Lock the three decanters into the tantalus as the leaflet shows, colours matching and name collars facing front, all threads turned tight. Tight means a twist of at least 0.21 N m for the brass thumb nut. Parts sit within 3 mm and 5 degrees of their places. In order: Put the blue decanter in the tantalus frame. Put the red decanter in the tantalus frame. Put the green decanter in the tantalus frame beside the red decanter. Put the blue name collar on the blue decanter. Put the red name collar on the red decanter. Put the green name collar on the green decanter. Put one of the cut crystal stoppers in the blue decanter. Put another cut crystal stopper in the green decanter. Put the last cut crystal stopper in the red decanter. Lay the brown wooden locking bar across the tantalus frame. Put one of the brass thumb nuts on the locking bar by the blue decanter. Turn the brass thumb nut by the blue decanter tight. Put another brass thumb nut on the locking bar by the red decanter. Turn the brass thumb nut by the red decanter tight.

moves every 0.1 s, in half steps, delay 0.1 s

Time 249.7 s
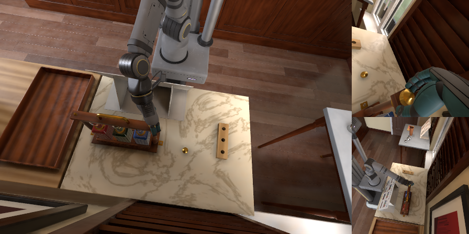C567 R491635301498600501559502419036t513515604i520563605m505563605e498564392

R498498498498364496500e419560418
R496498500500384496500
R496500500500420496500
R496500500502454498500
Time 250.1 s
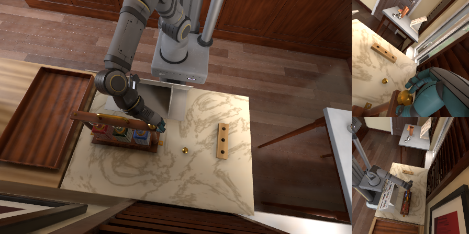C567 R491635300499600500593500463036t513515604i520563605m505563605e488572381

hold
hold
hold
hold
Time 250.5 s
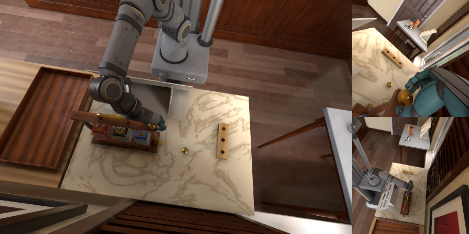C567 R491635300500600500596500472036t513515604i520563605m505563605e486574378

R500498500500504500500t500502500i500498500m500499500
Rt500505500i500495500m500496500
R500498500500506500500i500495500
R500500500500508500500t500504500i500495500m500496500
R500500500500508500500t500504500i500494500m500496500
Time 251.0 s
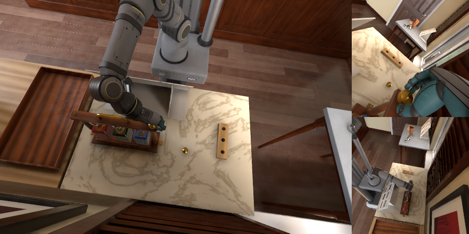C567 R491635300500600500595500469027t513519604i520558605m505559605e487574379

R500500500500508500500t500499500i500495500m500496500
R500500500500508500500t500498500i500494500m500496500
R498500500500512500500i500499499m500496500
R498500500500532500500m500496500
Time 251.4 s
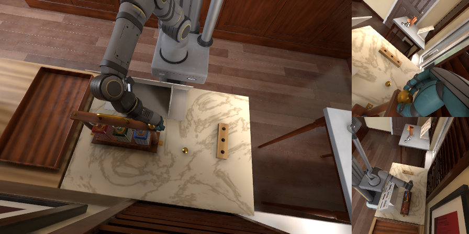C567 R491635300500600500593500464024t512518604i520554606m505555605e487573380

R498500500500560500500t500503500i499497499m500499500
R498500500500594500500t501508499i499494499m500498499
R498500500500622500500t501513498i499492499m500495498
R496498500498638500500
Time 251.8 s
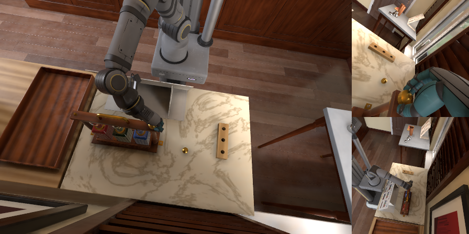C567 R491635300500600501577501437022t512519604i520553605m506555605e493567387

R496500502498644500500t502510498
R496500502498632500500t502511497i499493498m499494497
R498500502498618500500t503512497i498492497m499493497
R498498502498606500500
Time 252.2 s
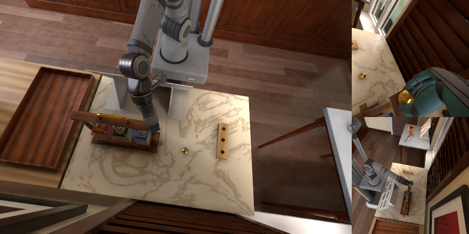C567 R491636300500600501514501401021t512521604i521553606m505556605e504562397

R500498502498602500500i498491497
R500498502498600500500t502510498
R500498502500602502500
R500498500500614502500
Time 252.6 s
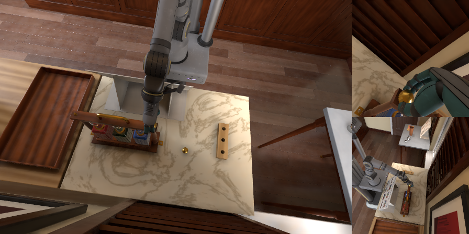C567 R491636300502600501455501411021t512522604i520554606m505556605e507561398

R500498500500630504500
R500498500500642504500
R500498500500650506500
R500498502500652504500
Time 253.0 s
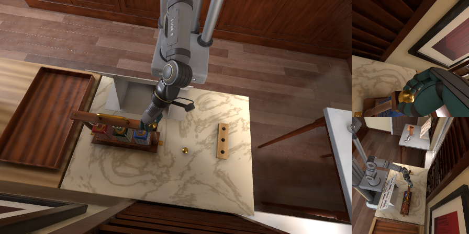C567 R490635300502600500407502462021t512521604i520554606m505556605e509564388

R502498502502654504500
R502498502502654502500
R504500502504652502500
R504500502504638502500
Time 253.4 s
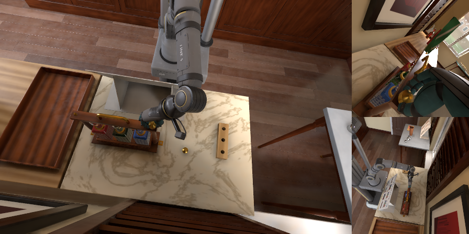C567 R490635300501600498409501542021t512521604i520553605m505555605e511575370

R506500500504618502500
R506500500502582500500
R506498500502546500500
R504498500
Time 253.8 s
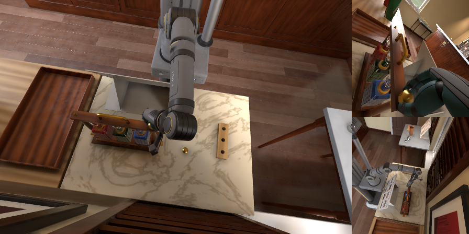C567 R490636300500600499443501582021t512521604i520554606m505556605e510587359

hold
hold
hold
R500500500500500500500
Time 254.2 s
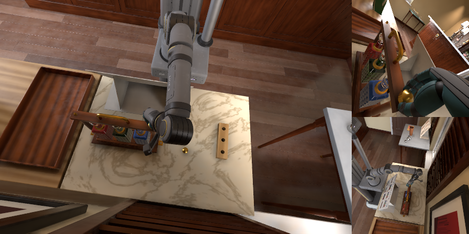C567 R490636300499600499445500584021t512521604i520554606m505555605e510588358

hold
hold
hold
R500500500500500500500
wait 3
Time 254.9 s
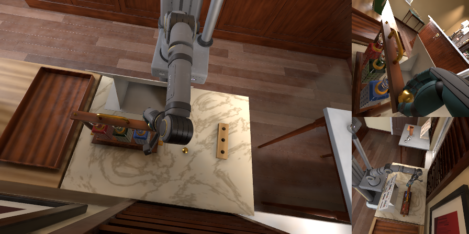C567 R490636301499600499445500584021t512521604i520553605m505555605e510587359

R502498498502498498500t503509498i499492498m500494498
R504498498502490498500t501503499i499497499m500498499
R504498498502468498500t500499500i500501500m500501500
R504498498502440498500t500499500i500501500m500501500
R502498500502404500500t500498500i500501500m500501500
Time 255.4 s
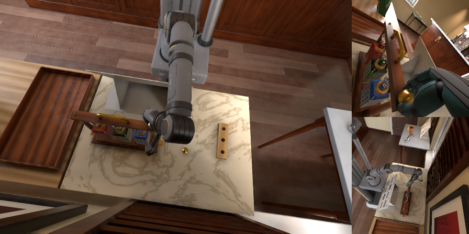C567 R490636300500600500435500576024t512520604i521556606m505557606e511585360

R502498500500376500500t500497500i500501500m500502500
R500498500500356500500t500495500i499505499m500505499
R500498502500348500500t500496500i499508499m500506499
R502498502500346502500t500498500i499506500
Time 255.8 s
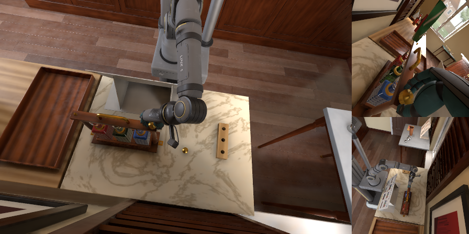C567 R491636300501600500402501518033t512516604i520561605m505562605e512571375

R500498502500346502500m500502500
R502500502500346500500
R500500502500348500500
R500500502498362500500
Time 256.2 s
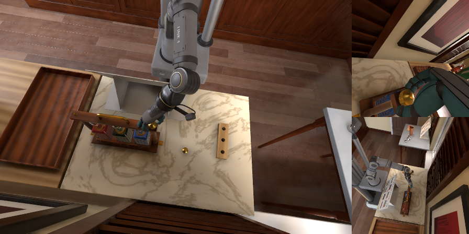C567 R491636300501600501420502440036t512515604i520564606m505564605e509563392

R498498502498378500500
R496496500496392500500
R496496498498400500500
R494496496496404500500
